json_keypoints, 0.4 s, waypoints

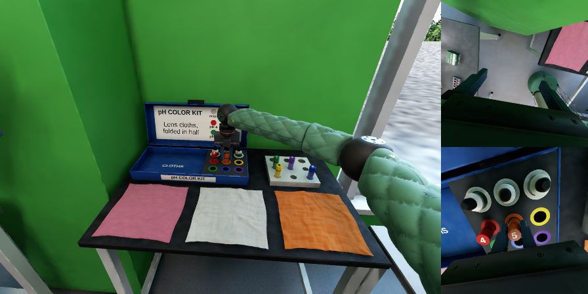R 957 43 877, 0 0 -100, 0 -100 0, 25. L 581 679 1159, 0 0 -100, 0 -100 0, 110. Base. Camera 153 13 1391, 86 6 -50, 8 -100 0
{"right": {"points": [957.1, 43.3, 996.7, 957.2, 65.7, 876.7, 957.2, 21.2, 876.7]}, "left": {"points": [581.4, 679.1, 1279.4, 581.3, 614.0, 1159.4, 581.1, 744.0, 1159.3]}, "base": [0.0, 0.0, 0.000]}

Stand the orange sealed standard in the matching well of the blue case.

{"right": {"points": [957.3, 43.2, 993.0, 957.4, 64.2, 873.1, 957.4, 22.4, 873.0]}, "left": {"points": [581.5, 679.1, 1279.4, 581.3, 613.9, 1159.5, 581.2, 743.9, 1159.4]}}
